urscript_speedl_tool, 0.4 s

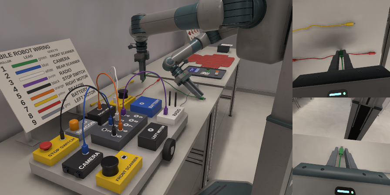R 310 519 1267, 68 62 -39, -50 0 -87, 28. L -21 477 1466, 4 100 -2, 40 0 92, 16. Base. Camera 542, 0 39 92, 100 0 0

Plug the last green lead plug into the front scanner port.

speedl(in_tool([-0.005, 0.000, 0.003, 0.00, 0.00, 0.00]), a=5) # right
rq_move(200) # right
speedl(in_tool([0.001, -0.001, 0.000, 0.00, 0.00, 0.00]), a=5) # left
rq_move(255) # left
set_base([0.000, 0.000, 0.000])
